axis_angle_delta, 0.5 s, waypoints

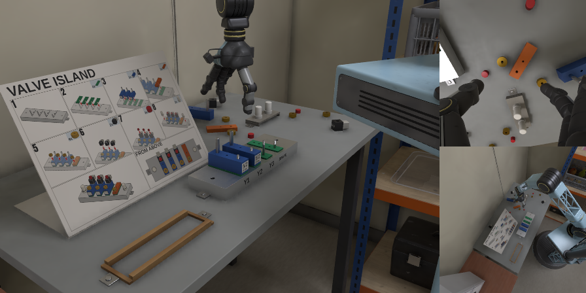R 684 178 93, 0 0 -100, 99 17 0, 102, tips 0 -64 176, 30 120 161, 0 61 178, -30 125 157. Base. Camera -406 702 460, 84 -37 -39, -40 -91 -1

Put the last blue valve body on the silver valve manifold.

position: 4.2 1.4 -0.1; rotation: -0.01 -0.01 -1.00 40.1; gripper: 10.3; thumb: 0.0 0.0 0.0; index: 0.0 0.5 -0.5; middle: 0.0 0.1 0.0; ring: 0.0 0.0 0.0
base: 0.0 0.0 0.0
